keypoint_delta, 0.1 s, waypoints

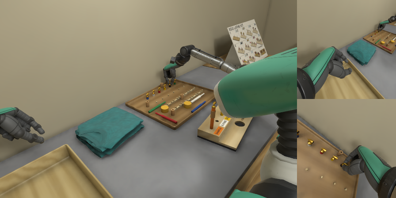R 92 455 1016, 0 100 0, -73 0 68, 0, tips 15 37 124, 16 55 125, 6 43 73, -10 40 65, -21 39 58. L -306 299 390, 53 82 23, 39 1 -92, 11, tips 15 -28 125, 15 -65 125, 6 -44 74, -10 -40 66, -22 -39 60. Base. Camera 489, -3 48 88, 100 7 0

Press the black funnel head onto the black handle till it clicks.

R517473487t501509497i501492498m500500497r500500497l501500496 L502499501497501502500501494t500500500i500500501m500500500r500500500l500500500 B501501500
